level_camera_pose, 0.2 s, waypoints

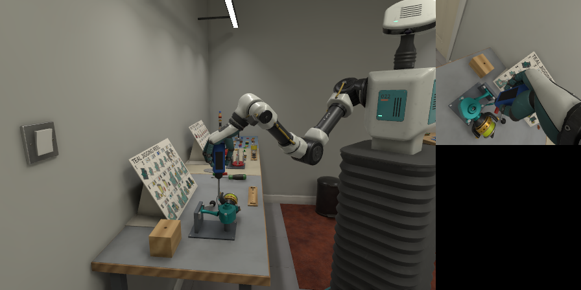R 0 243 841, -5 99 11, -99 -3 -13, 35, tips 15 23 124, 22 72 125, 3 73 126, -13 74 121, -28 67 109. Base. Camera 1300, 0 21 98, 100 2 0
R500561460495599511401497487035t500500500i500500500m500500500r500500500l500500500 B500500500

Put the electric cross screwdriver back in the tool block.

R500562460497599511402500479021t505540483i499479494m502487496r501496499
